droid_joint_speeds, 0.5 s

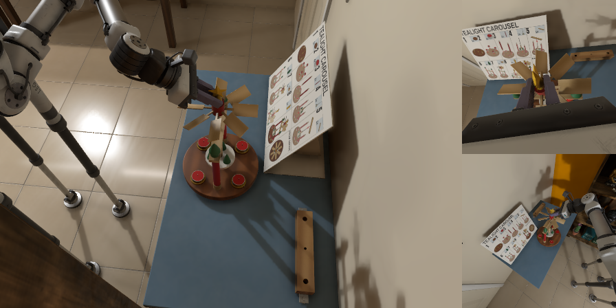R joints -85 105 77 133 -61 -74 102, 723 144 322, 72 26 -64, 34 -94 0, 19. Torso joints 679. Base. Camera 909 -384 940, -15 52 -84, 96 27 0

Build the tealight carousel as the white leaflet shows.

[0.00, -0.02, 0.03, 0.01, 0.04, 0.00, -0.02, 0.67, 0.000, 0.000, 0.000, 0.000]
